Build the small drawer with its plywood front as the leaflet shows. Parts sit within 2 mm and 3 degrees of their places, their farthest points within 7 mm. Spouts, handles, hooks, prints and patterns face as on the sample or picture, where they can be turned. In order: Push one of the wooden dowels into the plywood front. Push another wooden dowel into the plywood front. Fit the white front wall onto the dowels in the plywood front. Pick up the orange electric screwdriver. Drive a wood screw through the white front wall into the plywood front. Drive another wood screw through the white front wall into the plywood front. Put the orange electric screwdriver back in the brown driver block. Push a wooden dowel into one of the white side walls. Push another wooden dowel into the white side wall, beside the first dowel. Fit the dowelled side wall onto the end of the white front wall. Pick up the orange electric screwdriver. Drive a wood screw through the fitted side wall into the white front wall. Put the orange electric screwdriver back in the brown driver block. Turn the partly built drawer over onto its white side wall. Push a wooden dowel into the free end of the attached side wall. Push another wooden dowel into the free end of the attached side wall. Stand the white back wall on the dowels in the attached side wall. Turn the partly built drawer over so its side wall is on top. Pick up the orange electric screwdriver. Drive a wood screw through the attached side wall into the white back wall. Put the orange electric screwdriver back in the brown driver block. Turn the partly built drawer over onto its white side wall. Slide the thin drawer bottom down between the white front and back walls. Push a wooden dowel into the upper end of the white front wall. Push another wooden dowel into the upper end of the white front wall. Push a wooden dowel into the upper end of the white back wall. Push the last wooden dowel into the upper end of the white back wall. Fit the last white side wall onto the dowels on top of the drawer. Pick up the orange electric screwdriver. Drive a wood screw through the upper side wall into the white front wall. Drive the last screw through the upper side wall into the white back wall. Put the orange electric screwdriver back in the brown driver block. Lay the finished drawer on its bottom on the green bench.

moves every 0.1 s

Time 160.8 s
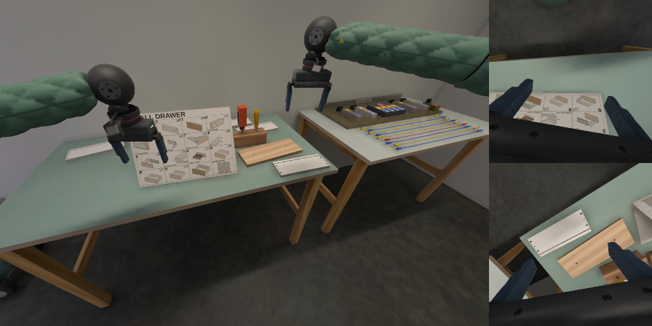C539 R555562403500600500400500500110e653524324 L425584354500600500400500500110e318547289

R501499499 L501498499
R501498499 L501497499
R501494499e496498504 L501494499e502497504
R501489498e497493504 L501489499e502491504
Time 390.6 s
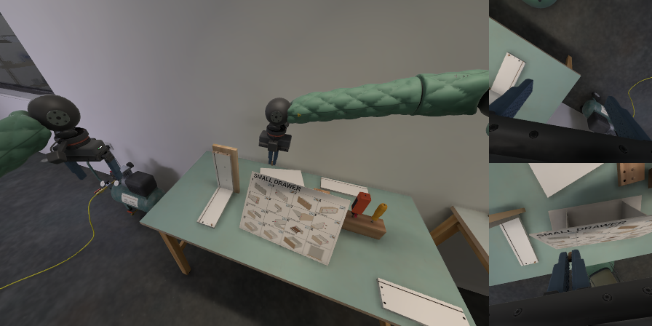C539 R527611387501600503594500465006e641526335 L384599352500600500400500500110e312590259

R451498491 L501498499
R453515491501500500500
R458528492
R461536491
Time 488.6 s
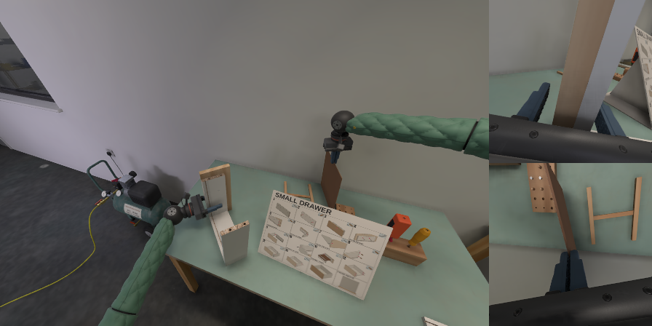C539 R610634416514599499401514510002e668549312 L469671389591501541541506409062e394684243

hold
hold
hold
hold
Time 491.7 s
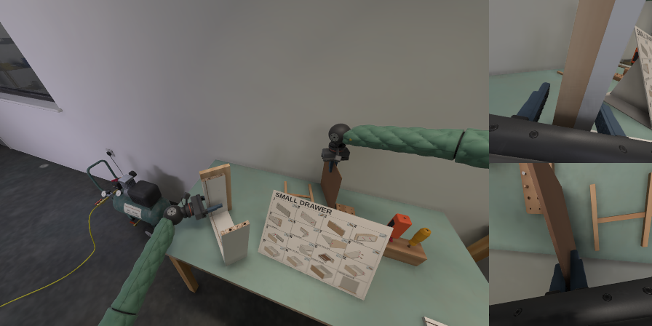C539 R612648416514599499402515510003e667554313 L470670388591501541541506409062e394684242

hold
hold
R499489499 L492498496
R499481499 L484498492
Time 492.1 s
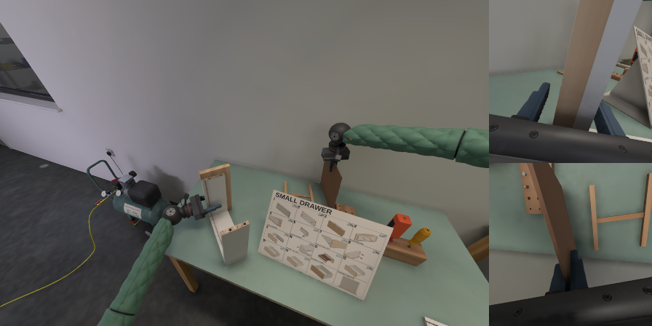C539 R612648416514599499401514510003e667554313 L469670388591501541541506409062e393684242

R498474498e498490502 L477498489
R495470496 L474499488
R489466494500499500500 L473499487
R482463491500498501500 L474499487500500500500
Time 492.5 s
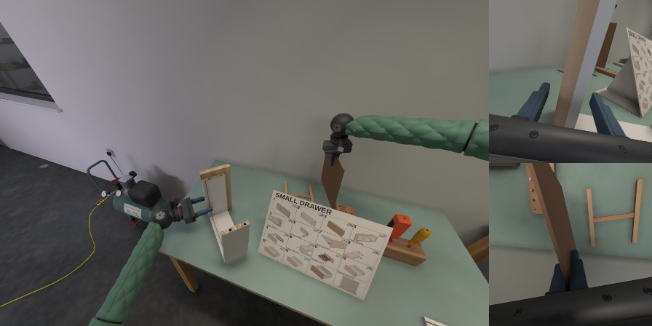C539 R610637415514599499401514509003e668550311 L459671383591501541541506409062e388682236

R477458488500497501500 L474498488
R473455486500497501500 L475496488
R471453485500497501500e495483504 L479492490502500503500
R470453485499496501500e493481506 L483489491503500507500
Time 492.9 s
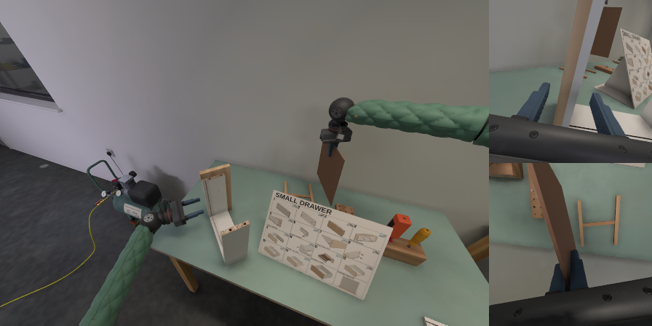C539 R600619410512599499401512505003e669543310 L449669379591502542541507409062e383680231

R470451485499496500500 L486481494506501511500
R470452485500497500500 L488475495507502514500
R470453485500497501500 L490472496508502516500
R471454485500496501500e491484508 L491472495509502517500
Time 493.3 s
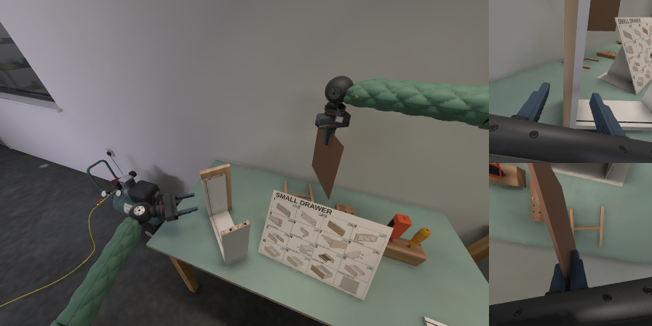C539 R586597403511599499401511499003e668536311 L444659377590518541535526410062e370673233

R471453485500496501500e489481509 L491471495509503517500
R471453484500497501500e488480509 L490470495508504517500
R470453484500497501500e487481510 L490470495508505517500
R469454484500496501500e486482511 L490470495508505517500
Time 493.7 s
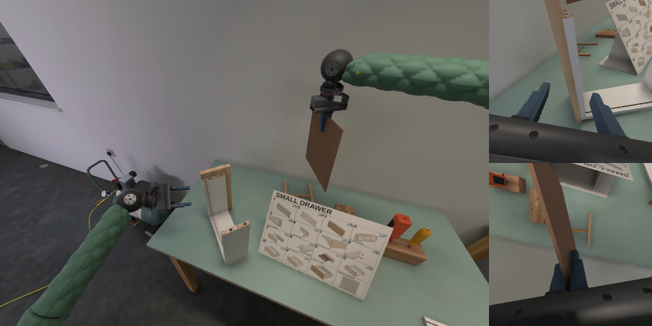C539 R574578397510600500401509494003e664528313 L440647375585535539521545413062e356663238

R466458483499496501500e484482513 L491470495507505516500
R463463481499496501500e482484515 L491471495507506516500
R459468478500496501500e480483516 L490469495507507516500
R456475477500495502500e479485517 L490470495507508516500
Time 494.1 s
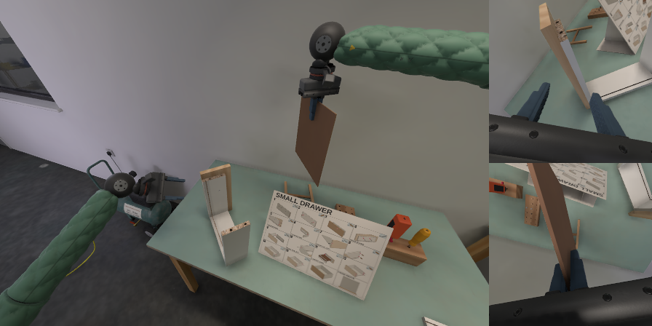C539 R558564389508600500401508488003e659520317 L436635374578551536501556417062e344651245

R453484475500495502500e477488519 L491469495507509516500
R453490475500495501500e476490520 L491470495506509516500
R452495474500495501500e473491522 L491469495506509516500
R452497474500495502500e472492522 L490469495505509515500
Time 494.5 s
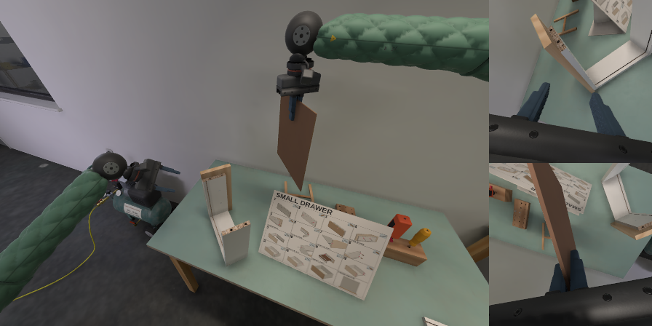C539 R537561379506600500402506480003e650514323 L432622372569565532477561424062e334638255

R452498474500495502500e470493523 L490470494505510515500
R452498474500495502500e468495524 L490471493504511515500
R453499474500495502500e466494523 L489473493504511515500
R452499474500495502500e463493523 L487474493504511515500
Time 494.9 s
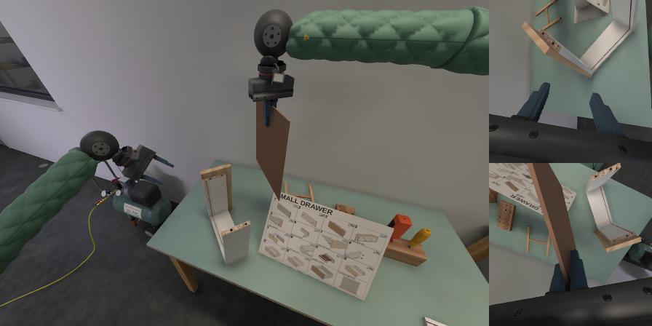C539 R516561368504600500404504473003e638510332 L427611370557578526452558434062e328624264

R453498475500495501500e462493523 L485477492503512515500
R452498474500495501500e460493523 L483479491503513515500
R452499474500495502500e458493521 L481482490502513514500
R452498474500495502500e457495520 L480485490502513514500
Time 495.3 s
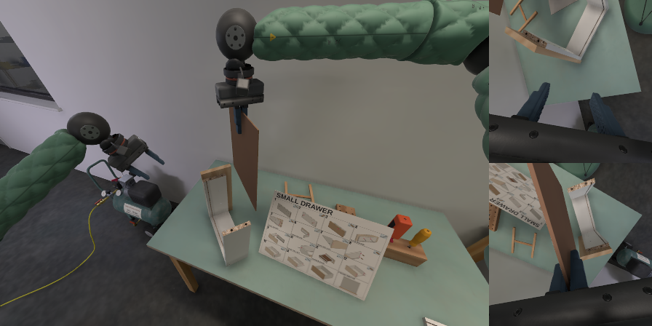C539 R495561358502600500406502466003e622505340 L419603366544588520430547447062e324613269

R453498474500495502500e454497520 L478487489501513514500
R455498475500495502500e455496518 L477489488500513513500
R460499478500496501500e459497515 L475490488500513513500
R468499482500497501500e465499512 L473493487500514513500e489473496
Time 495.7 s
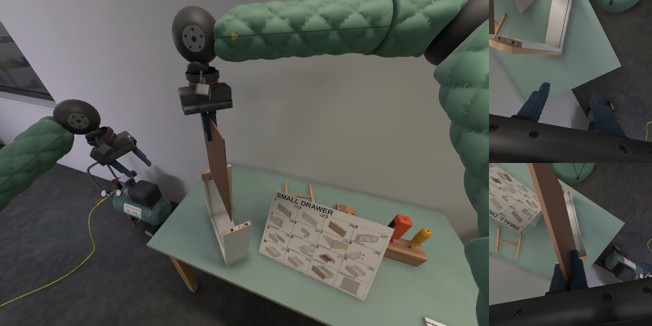C539 R477561348501600500408501460003e605502346 L409600362529595513413532463062e320602269

R482504489500498501500 L471496486499514513500e485465490
R493507495 L470496486498515513500e487469489
R501506498 L470498486498515512500
L469498486497515512500e491474488
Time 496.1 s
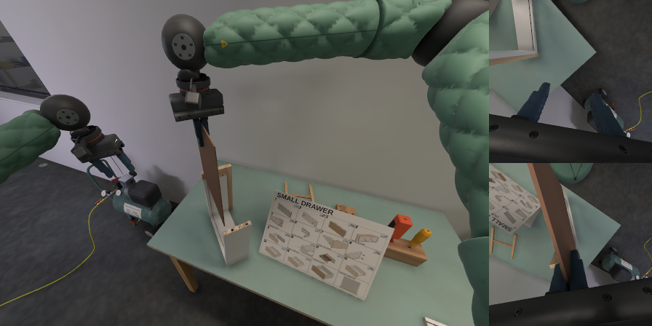C539 R474564347500600500409500459003e600503348 L396599357514599506403515483062e314589263

L469499486497513512500e490471486
L472498487497512510500e494478490
R500498498 L479499490497510507500
L487499493498506505500
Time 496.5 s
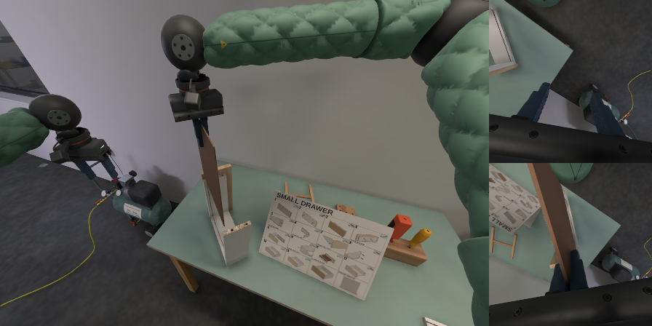C539 R473564347500600500409500459003e600503349 L385599353502600500400502499062e310577256

L494499496499503503500
hold
hold
hold
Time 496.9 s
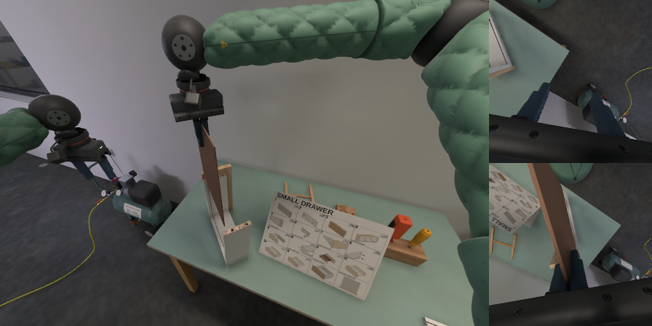C539 R474564347500600500409500459003e600503348 L384600352500600500400500500062e310577256

hold
hold
hold
hold
R503498498 L503498499
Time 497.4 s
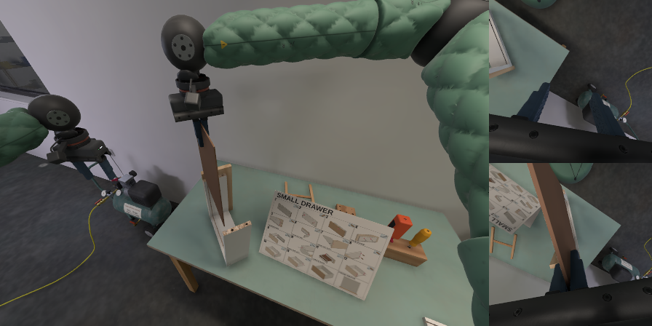C539 R474564347500600500409500459003e600503348 L384599352500600500400500500062e310577256

R504499498 L504498499
hold
hold
L501498498
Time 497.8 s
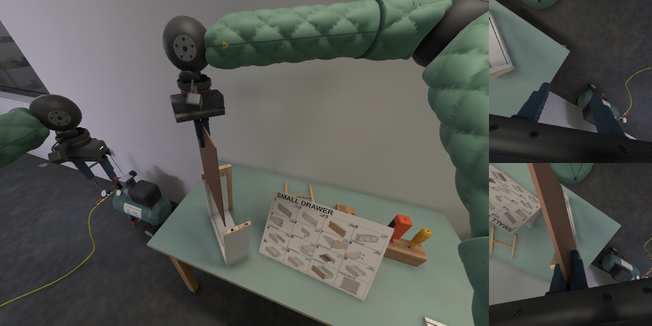C539 R474564347500600500409500459003e601503348 L385599352500600500400500500062e310577256

hold
R501505499
R502513500
R502519500
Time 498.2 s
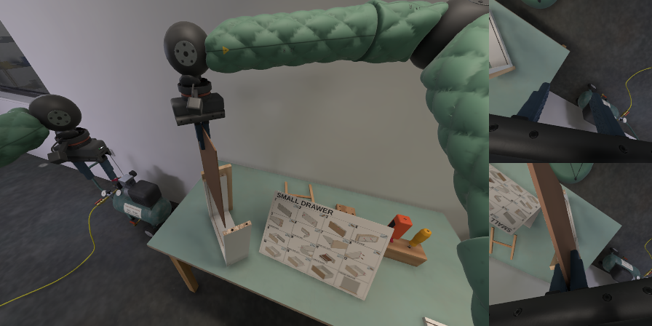C539 R474567347500600500409500459003e601505349 L385599352500600500400500500062e310577256

R501519501
R501515500
R501510499e495507504
R500504499
